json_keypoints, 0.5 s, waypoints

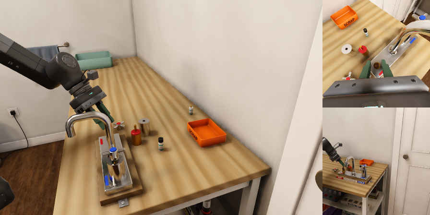R 423 -355 926, 11 -56 -82, -98 -19 0, 30. Camera 23 -834 1262, 76 49 -44, 52 -85 -5
{"arm": {"points": [409.5, -287.1, 1024.7, 447.4, -349.8, 926.4, 397.9, -359.3, 926.3]}}

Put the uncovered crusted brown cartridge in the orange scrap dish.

{"arm": {"points": [409.7, -286.2, 989.3, 447.7, -348.9, 891.0, 398.2, -358.5, 891.0]}}
